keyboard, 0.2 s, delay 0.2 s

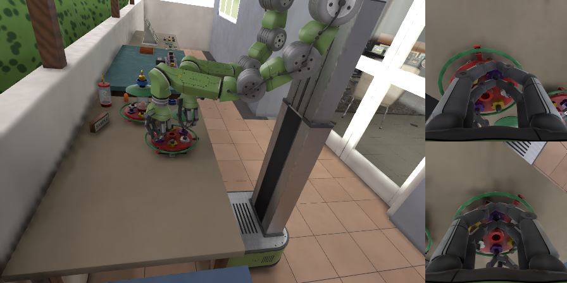R -46 522 920, 4 100 -7, 66 -7 -75, 0, tips 18 -7 146, 18 6 146, -18 7 146, -18 -6 145. L -159 524 810, -8 100 5, -90 -9 42, 0, tips 18 6 146, 18 -7 146, -18 -7 144, -18 7 144. Base. Camera 611, 7 54 84, 99 -13 0

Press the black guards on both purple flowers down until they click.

R> f7 L> a1 r8 middle 0 1 0
